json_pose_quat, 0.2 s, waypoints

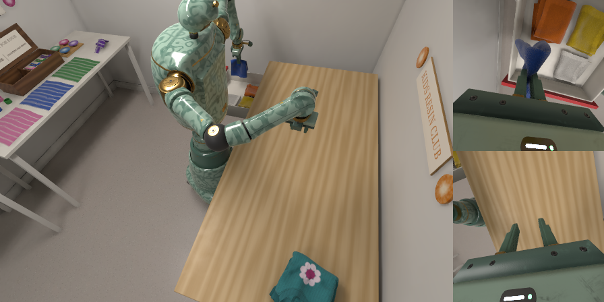R 549 -195 1155, 3 34 -94, 100 -8 1, 40. L 42 556 894, 0 11 -99, 1 -99 -11, 9. Base. Camera 562 -883 1894, -27 54 -80, 94 34 -8
{"right": {"position": [0.549, -0.195, 1.155], "rotation": [0.116, -0.722, -0.669, -0.130], "gripper": 0.040}, "left": {"position": [0.042, 0.556, 0.894], "rotation": [0.058, -0.998, -0.005, 0.000], "gripper": 0.009}, "base": [0.000, 0.000, 0.000]}

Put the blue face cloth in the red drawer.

{"left": {"position": [0.027, 0.565, 0.862], "rotation": [0.073, -0.997, -0.009, 0.000], "gripper": 0.005}}
